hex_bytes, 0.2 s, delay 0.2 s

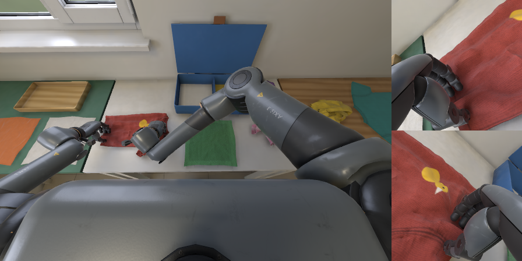R -193 607 283, 1 100 0, -2 0 100, 33, tips 16 21 124, 26 71 125, 6 70 124, -15 70 121. L -463 607 282, 0 100 0, 1 0 -100, 32, tips 17 -22 124, 26 -71 125, 6 -70 124, -15 -70 121. Base. Head 0 63. Camera 625, 0 89 45, 100 0 0

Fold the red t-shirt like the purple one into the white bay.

8058207FB800800800CA380581F8017F67DD8008007DB8008037DA8008007EB7FF800800800CE68007E18017FD824800800826800803826800800800800800800
